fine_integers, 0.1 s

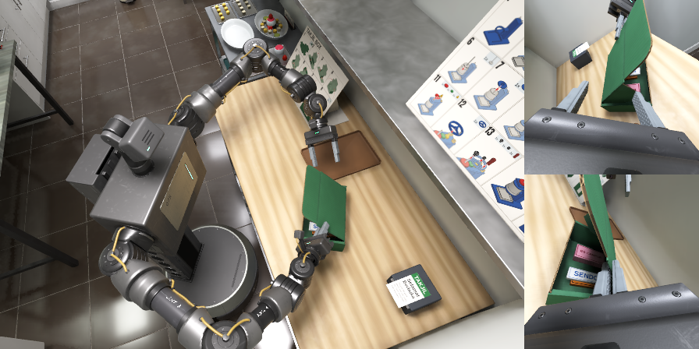R 607 20 162, 24 91 -33, 70 7 71, 5. L 582 255 209, 32 -80 -51, -85 0 -53, 79. Base. Camera 582 -426 1183, -19 51 -84, 97 22 -9
60679,1950,16160,-11203,-20879,-16293,525,58207,25473,20920,15198,-20276,13889,7935,0,0,0

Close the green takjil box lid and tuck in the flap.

60714,1849,16076,-11231,-20845,-16283,6,57994,23717,25698,16926,-19994,10485,8152,-4,0,5
